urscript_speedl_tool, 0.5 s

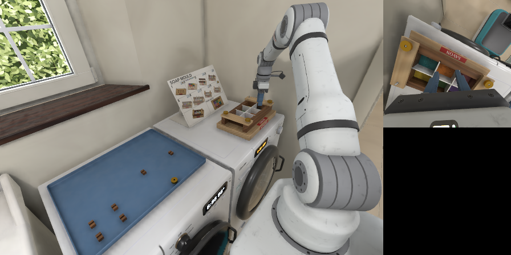R 345 430 884, 0 100 0, -20 0 -98, 40. Base. Camera 1424, -4 54 84, 100 7 0

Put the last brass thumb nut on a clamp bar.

speedl(in_tool([-0.158, 0.191, 0.024, 0.01, 0.00, -1.04]), a=5)
rq_move(163)
set_base([0.000, 0.000, 0.000])
